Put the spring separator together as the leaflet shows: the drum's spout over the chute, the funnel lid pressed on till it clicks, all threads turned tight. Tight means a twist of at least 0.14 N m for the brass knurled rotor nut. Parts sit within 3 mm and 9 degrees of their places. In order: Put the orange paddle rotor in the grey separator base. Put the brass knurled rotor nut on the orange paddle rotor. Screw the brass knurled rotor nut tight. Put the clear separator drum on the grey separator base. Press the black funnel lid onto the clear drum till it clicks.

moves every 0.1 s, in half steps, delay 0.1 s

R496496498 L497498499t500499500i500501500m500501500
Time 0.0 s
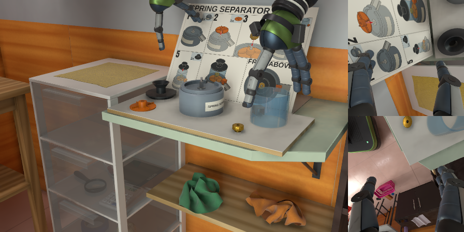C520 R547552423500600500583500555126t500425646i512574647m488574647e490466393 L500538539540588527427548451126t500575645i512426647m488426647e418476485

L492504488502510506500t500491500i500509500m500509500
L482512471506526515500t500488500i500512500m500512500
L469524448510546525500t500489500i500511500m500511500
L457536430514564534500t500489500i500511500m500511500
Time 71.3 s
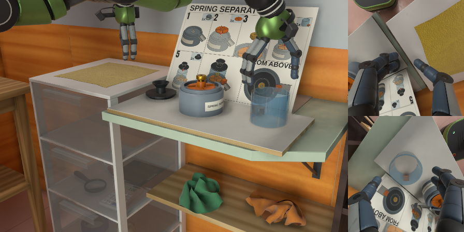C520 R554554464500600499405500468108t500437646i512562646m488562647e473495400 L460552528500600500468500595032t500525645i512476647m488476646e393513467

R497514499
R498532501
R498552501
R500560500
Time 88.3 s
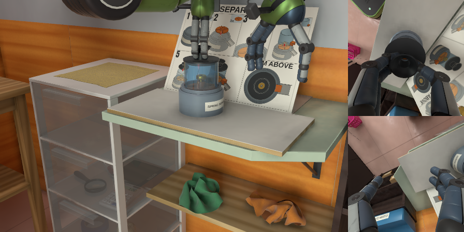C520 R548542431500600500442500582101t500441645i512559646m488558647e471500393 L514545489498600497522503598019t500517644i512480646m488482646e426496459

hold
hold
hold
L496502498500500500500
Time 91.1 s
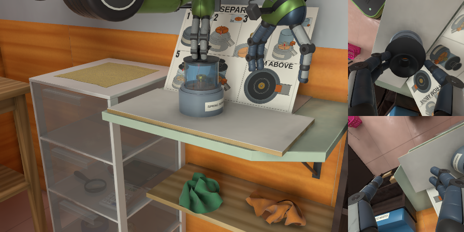C520 R548542431499600500443500582101t500441645i512559646m488558647e471500393 L514545489498600497522504598070t500547645i512461647m488460647e426496459

L481440494
L462426490
L429428481502500499500
L399438473
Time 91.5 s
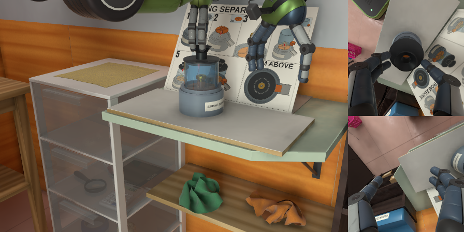C520 R549542431499600500443500582101t500441645i512559646m488558647e471500393 L512537488498600497522503598064t500541646i512460646m488460647e425497459

L376450469503500498500
L367456466
L377464470
L397472474503500501500
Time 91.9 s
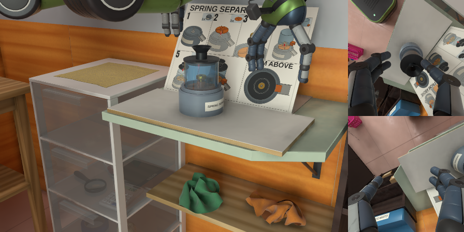C520 R548542431499600500443500582101t500441645i512559646m488558647e471500393 L495528483500600499522501598064t500541646i512460646m488460647e412507456

L431482482
L462490490
hold
hold
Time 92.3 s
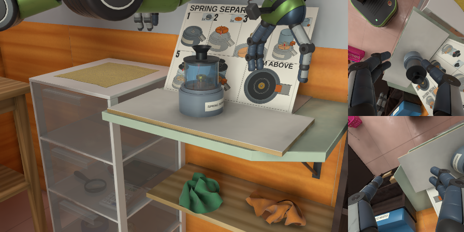C520 R548542431500600500443500582101t500441645i512558646m488558647e471500393 L482524480500600500522500598064t500541646i512460646m488460647e403511454

hold
hold
hold
hold
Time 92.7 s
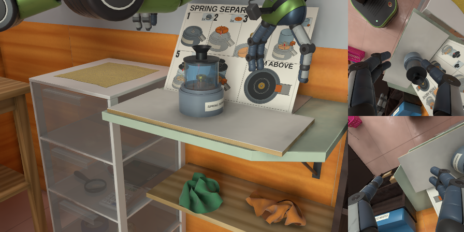C520 R548542431500600500443500582101t500441645i512559646m488558647e471500393 L481524480500600500522500598064t500541646i512460646m488460647e403511454

hold
hold
hold
hold
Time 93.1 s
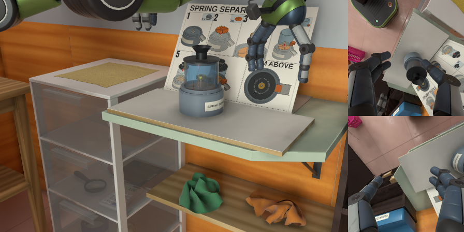C520 R548542431500600500443500582101t500441645i512559646m488558647e471500393 L481524480500600500522500598064t500541646i512460646m488460647e403511454

hold
hold
hold
hold
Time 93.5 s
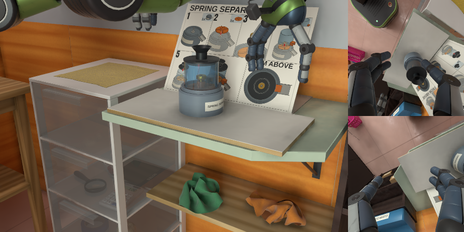C520 R548542431500600500443500582101t500441645i512559646m488558647e471500393 L481524480500600500522500598064t500541646i512460646m488460647e403511454

done
